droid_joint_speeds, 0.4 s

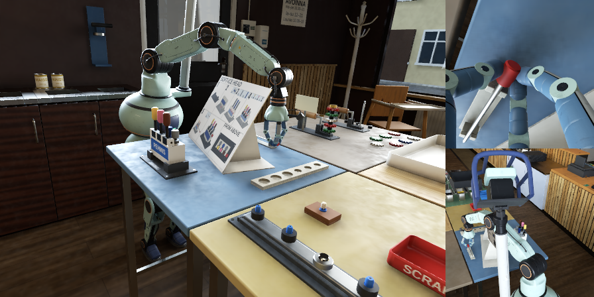R joints -11 56 55 -2 60 108, 632 128 31, 1 0 -100, -11 -99 0, 8, tips 0 -26 146, 5 1 147, -5 1 147. Torso joints 256. Base. Camera 1295 -769 378, -69 64 -33, 67 74 4

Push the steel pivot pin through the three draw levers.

[0.00, -0.06, 0.00, 0.00, 0.05, 0.00, 0.81, 0.000, 0.000, 0.000, 0.000, 0.000, 0.000, 0.000, 0.000, 0.000, 0.000, 0.000, 0.000, 0.000]
